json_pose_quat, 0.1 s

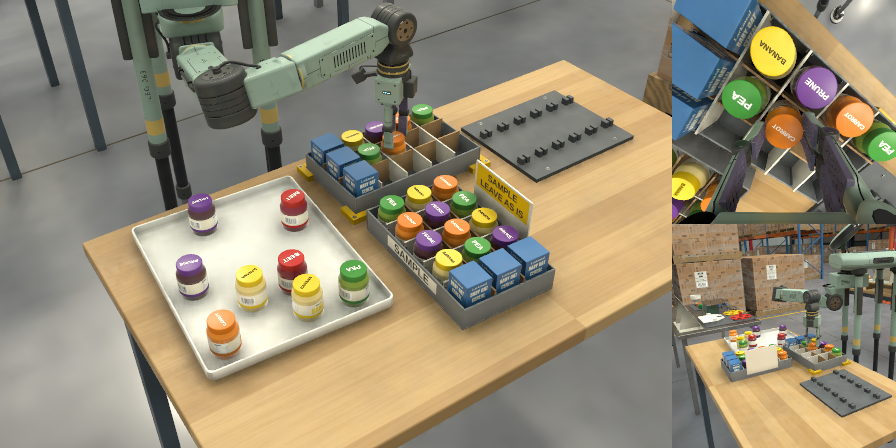R 425 393 91, 0 0 -100, -88 47 0, 46. Base. Camera 1828 131 1009, -77 7 -63, 13 99 -4
{"arm": {"position": [0.425, 0.393, 0.091], "rotation": [0.002, -0.516, 0.857, -0.001], "gripper": 0.046}, "base": [0.000, 0.000, 0.000]}

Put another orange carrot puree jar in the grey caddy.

{"arm": {"position": [0.425, 0.393, 0.083], "rotation": [0.002, -0.516, 0.856, 0.000], "gripper": 0.038}}
